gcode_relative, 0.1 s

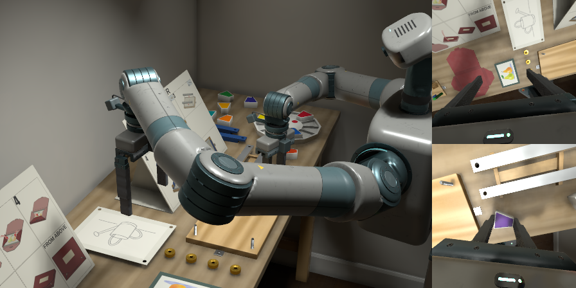R 455 -146 24, 0 0 -100, -22 -98 0, 53. L 515 424 278, 0 0 -100, 0 -100 0, 128. Base. Camera -204 1402 1052, 43 -77 -47, -87 -49 2

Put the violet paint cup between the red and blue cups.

T1 G91 G1 X0.4 Y-0.3 Z1.5 A0.0 B0.0 C0.0 S48.8
